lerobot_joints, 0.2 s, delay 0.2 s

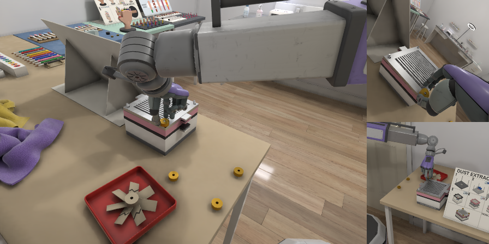R joints -21 80 165 -36 -91 108, 669 123 881, 0 0 -100, 11 -99 0, 27, tips 24 29 120, 23 70 123, 6 73 123, -9 30 74, -17 32 65. Torso joints 695. Base. Camera 392 516 1216, 40 -71 -58, -85 -52 5
{"j1.pos": -21.5, "j2.pos": 79.9, "j3.pos": 164.5, "j4.pos": -35.8, "j5.pos": -90.8, "j6.pos": 108.5, "grip.pos": 29, "thumb_x.pos": 24.3, "thumb_y.pos": 29.4, "thumb_z.pos": 120.5, "index_x.pos": 23.3, "index_y.pos": 70.1, "index_z.pos": 123.2, "middle_x.pos": 6.2, "middle_y.pos": 73.5, "middle_z.pos": 123.0, "ring_x.pos": -8.7, "ring_y.pos": 29.8, "ring_z.pos": 74.0, "little_x.pos": -17.4, "little_y.pos": 31.6, "little_z.pos": 65.4, "t1.pos": 694.9, "forward.pos": 0.0, "left.pos": 0.0, "turn_left.pos": 0.0}

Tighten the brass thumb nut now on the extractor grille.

{"j1.pos": -21.6, "j2.pos": 79.7, "j3.pos": 164.5, "j4.pos": -35.6, "j5.pos": -90.6, "j6.pos": 108.3, "grip.pos": 43, "thumb_x.pos": 14.6, "thumb_y.pos": 20.4, "thumb_z.pos": 122.0, "index_x.pos": 23.3, "index_y.pos": 73.8, "index_z.pos": 122.9, "middle_x.pos": 6.1, "middle_y.pos": 74.9, "middle_z.pos": 122.9, "ring_x.pos": -8.7, "ring_y.pos": 30.8, "ring_z.pos": 77.0, "little_x.pos": -17.5, "little_y.pos": 32.6, "little_z.pos": 67.8, "t1.pos": 694.6, "forward.pos": 0.0, "left.pos": 0.0, "turn_left.pos": 0.0}
